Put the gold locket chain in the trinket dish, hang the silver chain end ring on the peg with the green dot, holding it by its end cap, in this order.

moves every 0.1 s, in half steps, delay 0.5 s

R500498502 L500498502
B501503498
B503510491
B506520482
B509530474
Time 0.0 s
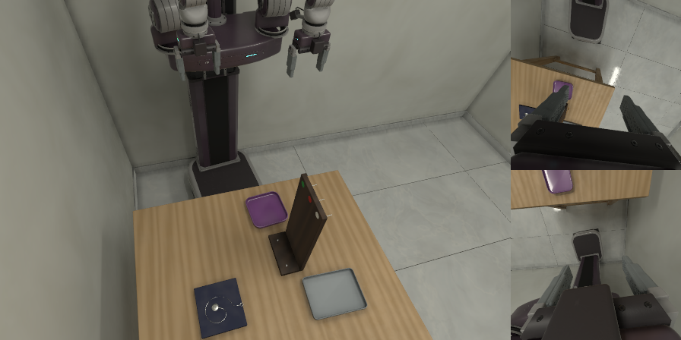C551 R465640451500600499407500463094e438543501 L545642464499600500593501538094e529546519

B512540467
L508502501 B515548459
B517554453
B519559449
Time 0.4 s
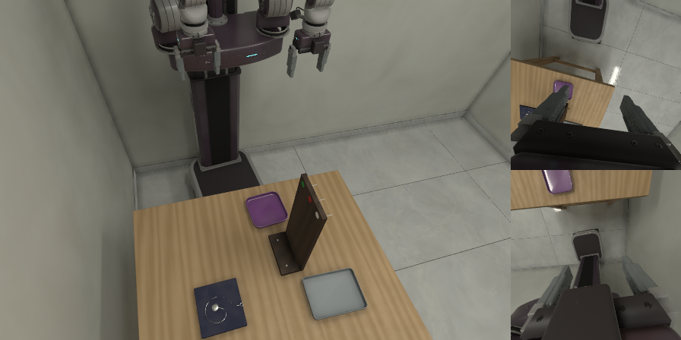C551 R465640451501600499406500465094e442543502 L546642462500600500594500535094e533546518

B520562446
B521563444
B521564444
B521563445
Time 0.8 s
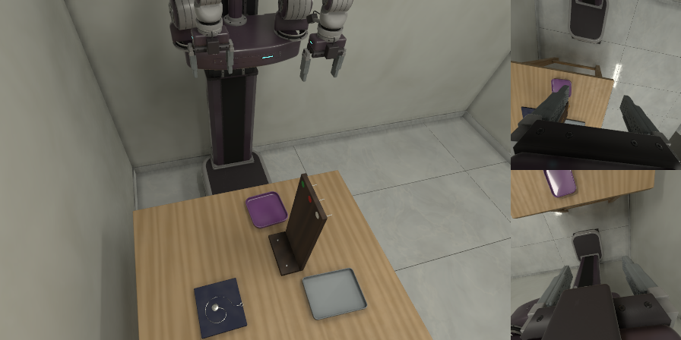C551 R477640454500600499403500477094e458543507 L558642455499600500597501524094e551546512

B520560448
B517554453
R494500500 B515548458
B512540465
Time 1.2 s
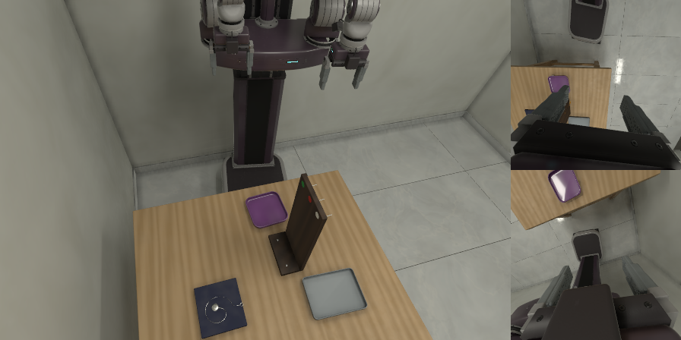C551 R494640455500600499400500495094e482543511 L574642442499600500600501505094e574546500

B509532473
B507522481
B504512490
hold
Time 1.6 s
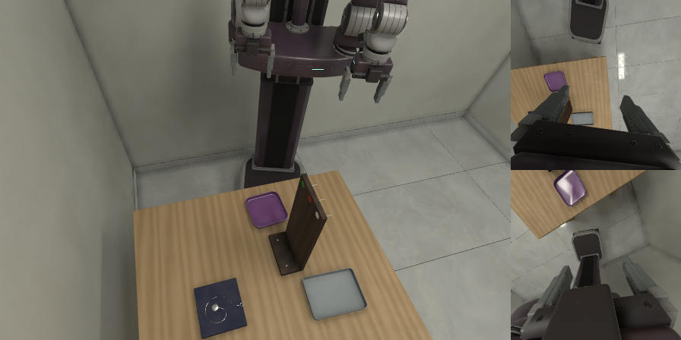C551 R506640454499600499400499507094e503543511 L583642431499600500600501493094e593546487

hold
hold
hold
hold
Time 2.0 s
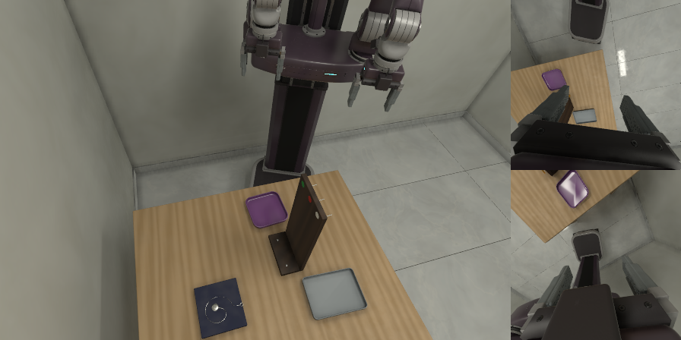C551 R511640453499600499401500514094e512543510 L587642425499600500599501487094e600546481

hold
hold
hold
hold
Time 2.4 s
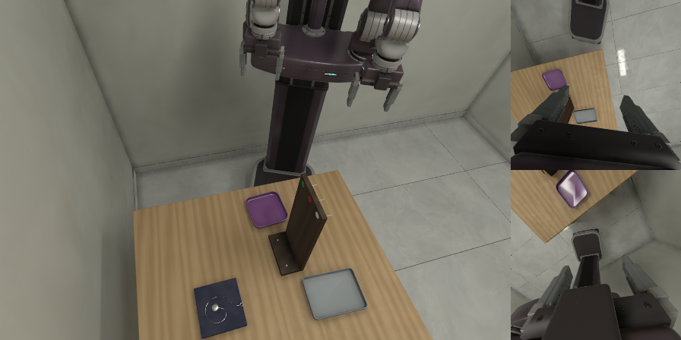C551 R510640454500600499401500514094e512543510 L586642425499600500599501487094e600546481

L498500500498496502497
L498500496498492504500
L497502490499486506497
L495506482497478508497
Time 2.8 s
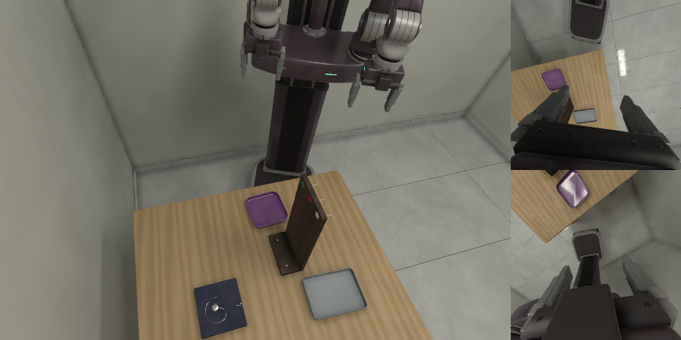C551 R510640453500600499401500514094e512543510 L586642425499600500599501487094e600546481

L490510475495468512497
L488510471493462517497
L485512467494454521497
L483514463494450523497
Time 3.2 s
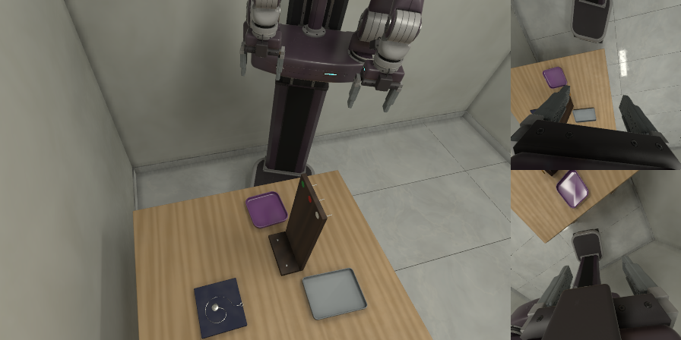C551 R510640453500600499401500514094e512543510 L586643424496600499600503493090e600546480

L483516461496450524497
L483516463498450526497
L483516463500448528497
L481516463502450528497
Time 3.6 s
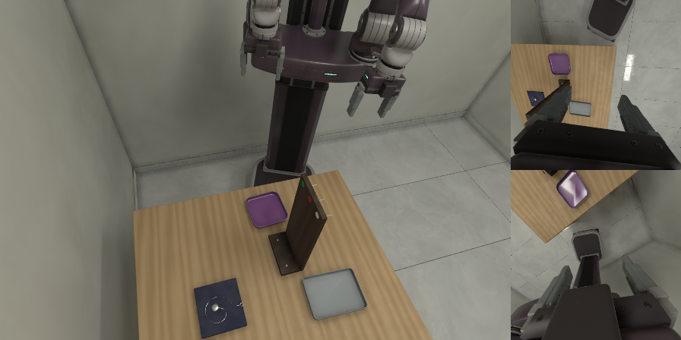C551 R510640453500600499401500514094e512543510 L583646416484598492595517525082e601548476

L481518465504452530497
L479520466505452532497
L479518464507452532497
L479518466509454533497
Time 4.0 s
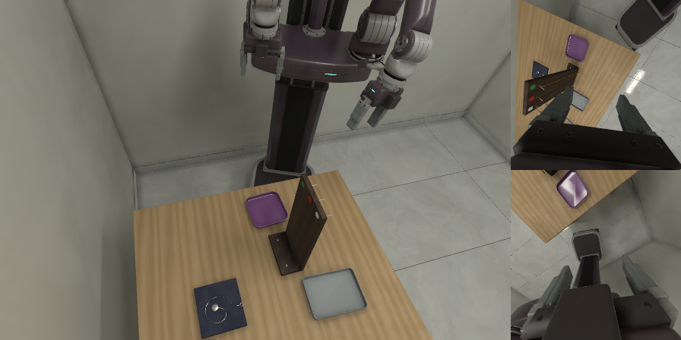C551 R510640453500600499401500514094e512543510 L579649409472595485578532555078e602550471

L477518466511456535497
L477518466513456535497
L475518466515458535497
L475518466515458537497
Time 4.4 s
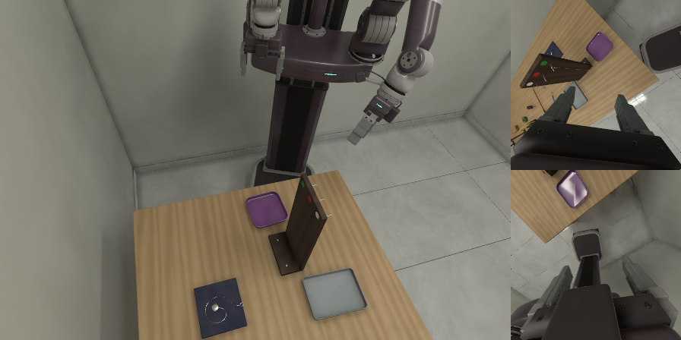C551 R510640453500600499401500514094e512543510 L575653400459588477545542579072e603554464

L473518466517460539497
L473516466517462539497
L473518466519464539497
L473516466519468537497
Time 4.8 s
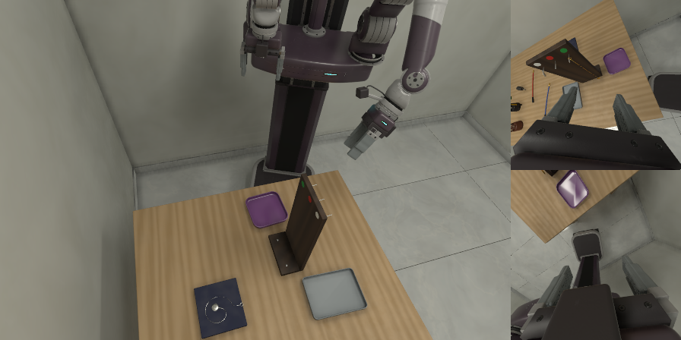C551 R510640453500600499401500514094e512543510 L570658392446578470506540592066e604561456

L473514468517474533497
L476512472514478529497
L480510478512484521497
L485506483507488515497
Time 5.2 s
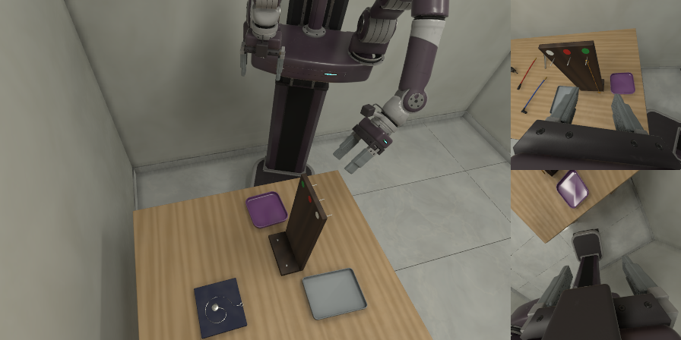C551 R510640453500600499401500514094e512543510 L565662384435566463470523593060e604569448

L489502489503494510497
L494502495502498504497
L498500498500498500497
L500498502500500500497
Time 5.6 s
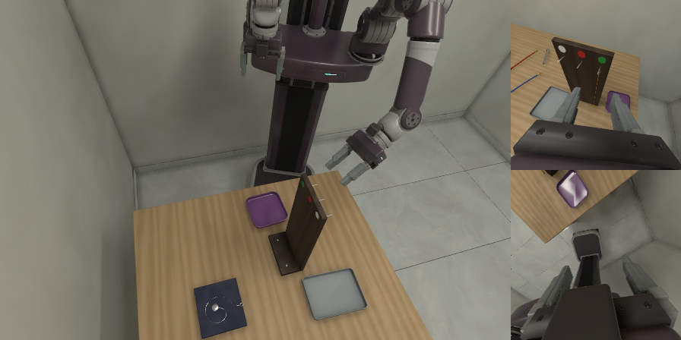C551 R510640453500600499401500514094e512543510 L560666377429557459453504588054e604576442

L500496504500500500497
L500498502498500500497
L500498502498500500497
L500498502500500500497
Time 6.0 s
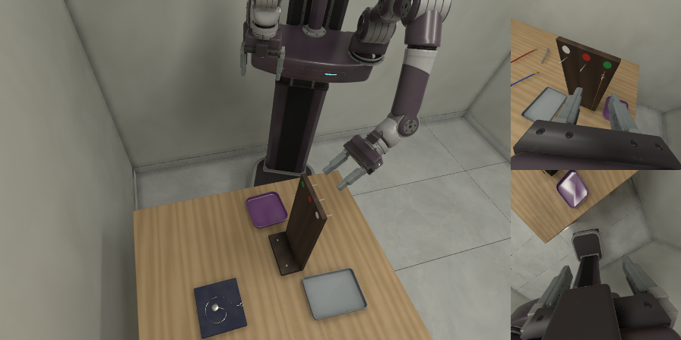C551 R510640453500600499401500514094e512543510 L559667375428555458450500586048e603579440

L500498502500500500497
L500498502500500500497
L500498502500500500497
L500498502500500500497
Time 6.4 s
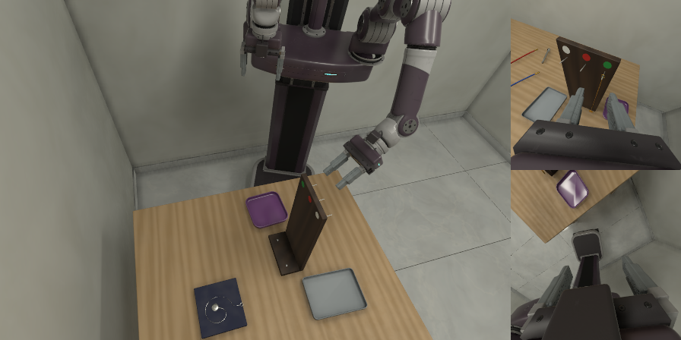C551 R510640453500600499401500514094e512543510 L559666375428555458450500586041e603579440

L500498502500500500497
L500498502500500500497
L500498502500500500497
L500498502500500500497
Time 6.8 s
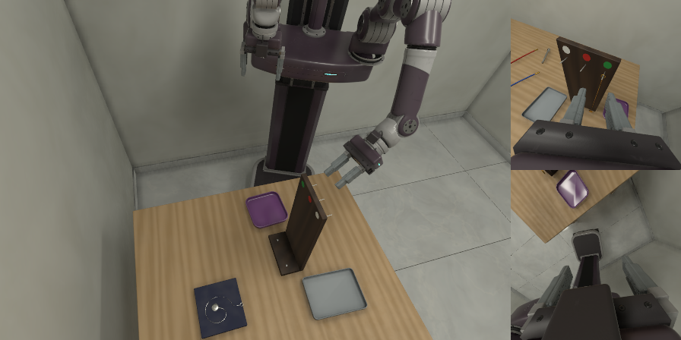C551 R510640453500600499401500514094e512543510 L559666375428555458450500586035e603578440

L500498504500500500497
L500498504500500500497
L496502502500500500497
L492506499500500500497
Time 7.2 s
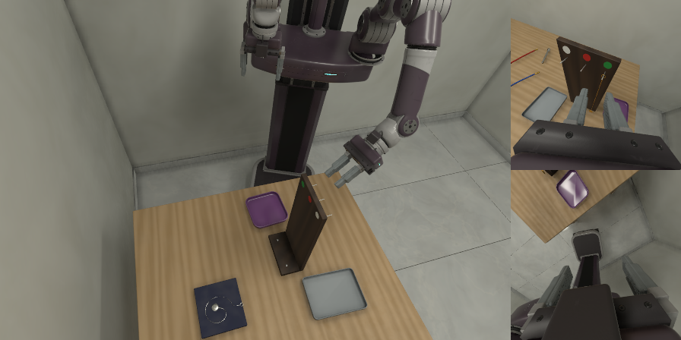C551 R510640453500600499401500514094e512543510 L559666375428555458450500586029e603579440

L482516498500500500497
L473526494500498500497
L467526493498498500496
L465520493
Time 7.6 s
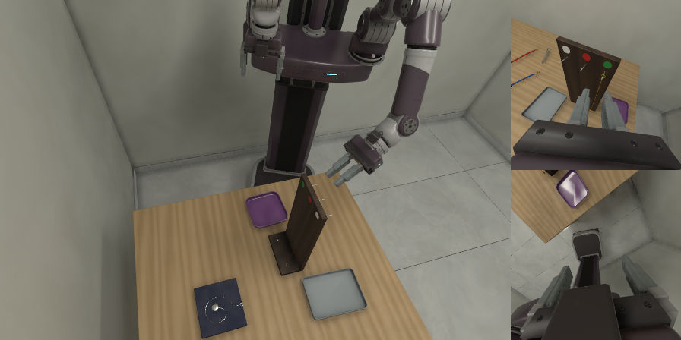C551 R510640453500600499401500514094e512543510 L558667375428555458450500586023e603579440

L469512493
L473506494
L478498496
L486498499
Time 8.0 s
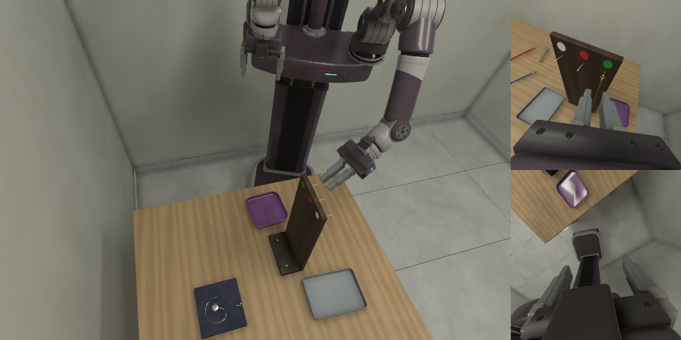C551 R510640453500600499401500514094e512543510 L553672374428555458449500586016e599583438

L494498500
hold
hold
L500498502500500500497
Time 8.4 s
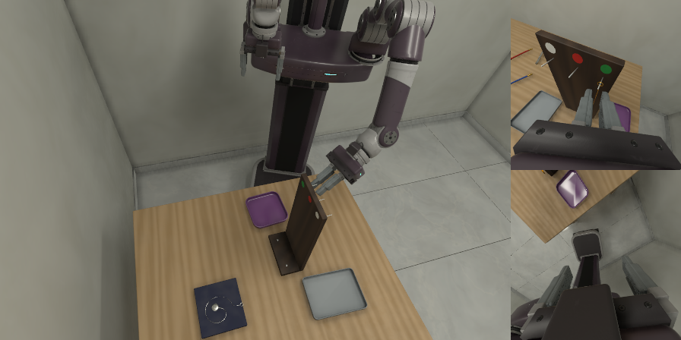C551 R510640453500600499401500514094e512543510 L547674372428555457449500586016e595586437

hold
L500498502500500500497
L500498502500500500497
L500498502500500500497
hold
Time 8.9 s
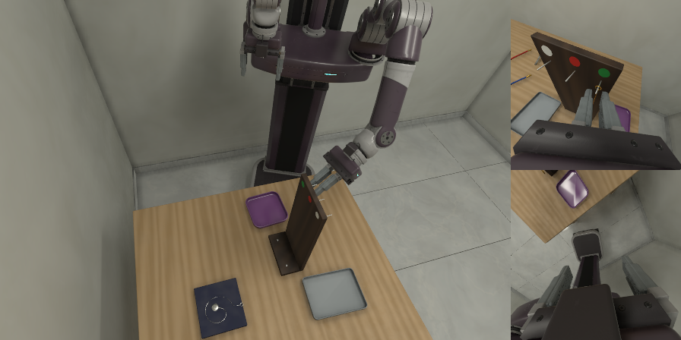C551 R510640453500600499401500514094e512543510 L546674372428555457449500586015e595586436

L500498502500500500497
hold
L500498502500500500497
hold
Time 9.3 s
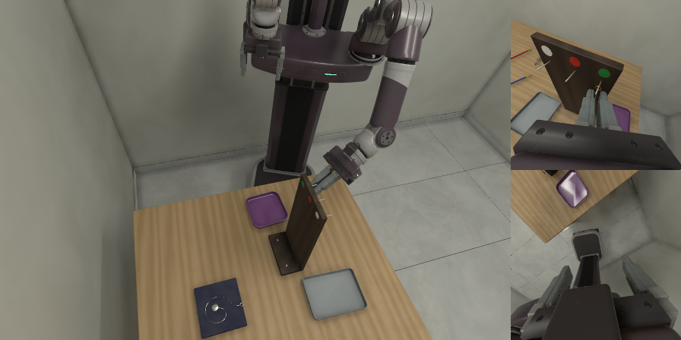C551 R510640453500600499401500514094e512543510 L546674372428555457449500586008e595586436

hold
hold
hold
L500498504
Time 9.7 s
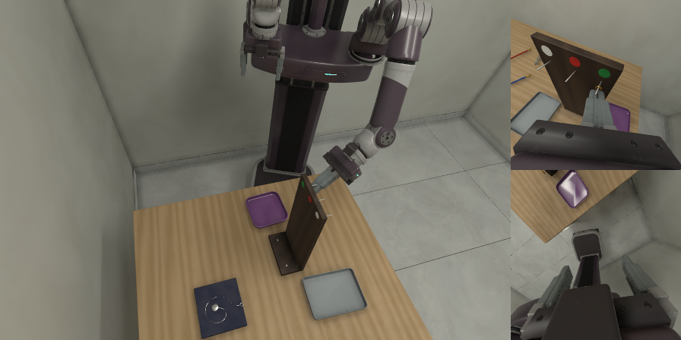C551 R510640453500600499401500514094e512543510 L546674371428555457449500586001e595586436

L502496506
hold
hold
hold
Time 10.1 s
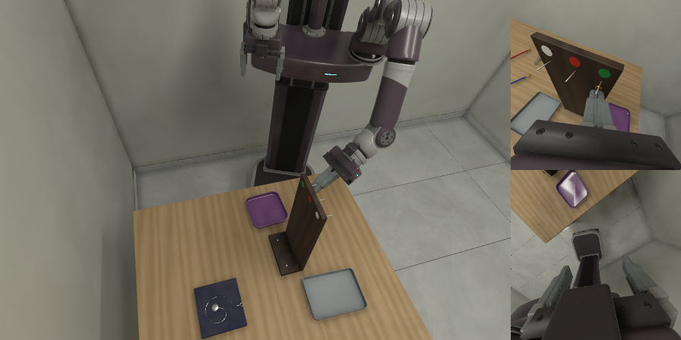C551 R510640453500600499401500514094e512543510 L546674371428555457449500586001e595586436

hold
L502496502
L504494504
L515492507
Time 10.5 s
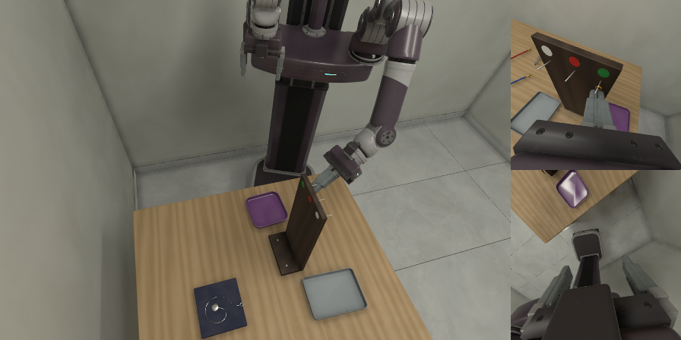C551 R510640453500600499401500514094e512543510 L546673372428555457449500586001e595586437

L525492510
L529490510
L527486510498502500500
L517476513496504496500
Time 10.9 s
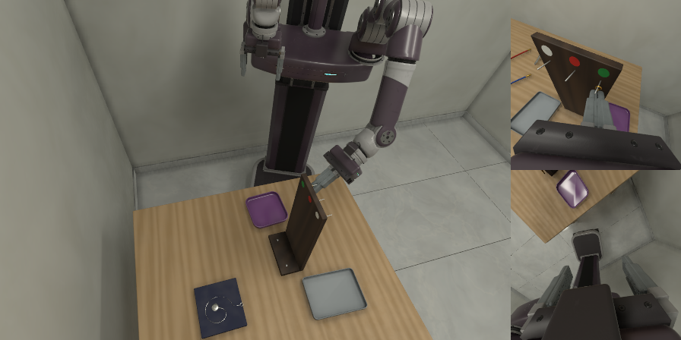C551 R510640453500600499401500514094e512543510 L546673372428555457449500586001e595585437

L507462515493508491500
L500448524489512483500
L497440532482518477500
L491442537478524472500
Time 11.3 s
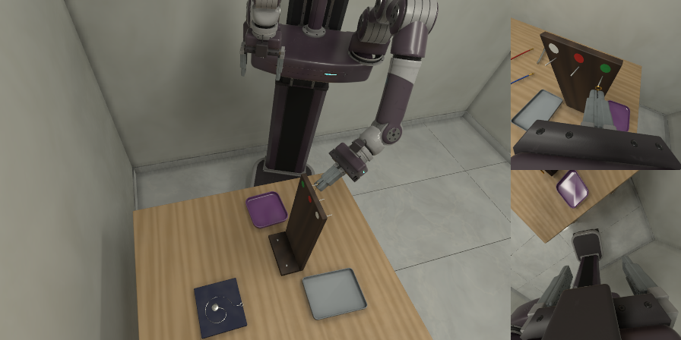C551 R510640453500600499401500514094e512543510 L551671374428555457449500586001e599583438

L485454539477528466500
L475470538475532464500
L465484537475536462500
L459492538475538462500
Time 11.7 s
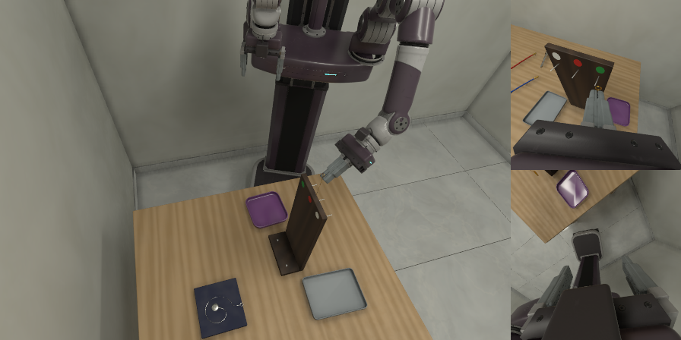C551 R510640453500600499401500514094e512543510 L553663377430558458455511589001e599573445

L455492538477540464500
L453492534479540464500
L454492526479540466500
L453494516481538469500
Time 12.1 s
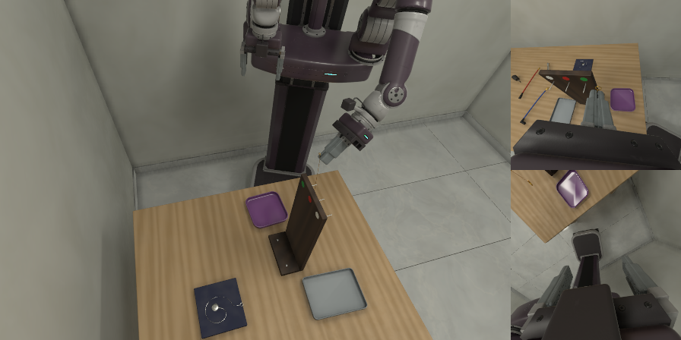C551 R510640453500600499401500514094e512543510 L549655385438568461481536592001e594564454

L454494508486534473500
L460494503490528479500
L468496501493522485500
L478496500495514490500
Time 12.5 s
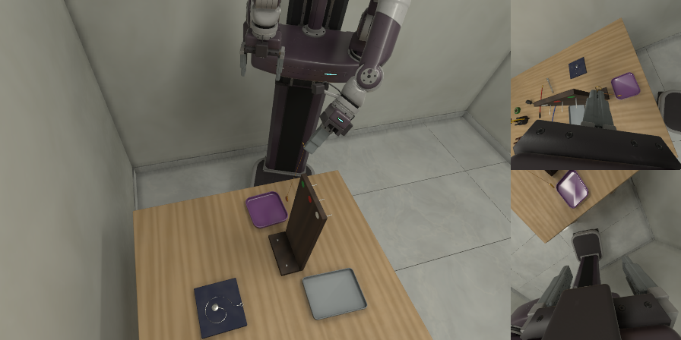C551 R510640453500600499401500514094e512543510 L539653392447578465519551584000e587560459

L486496501496508494500
L494498502
hold
hold
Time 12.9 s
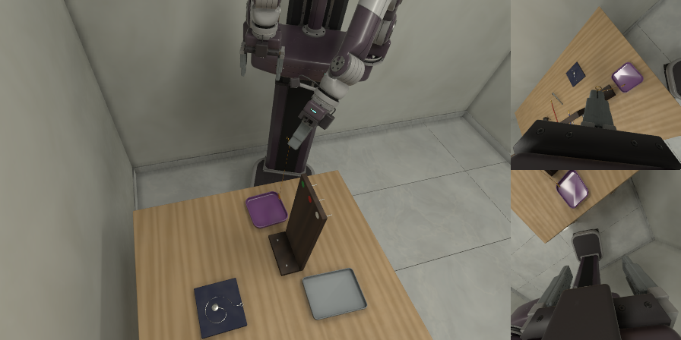C551 R510640453500600499401500514094e512543510 L529653394455584469548552571000e581561459

hold
hold
hold
hold
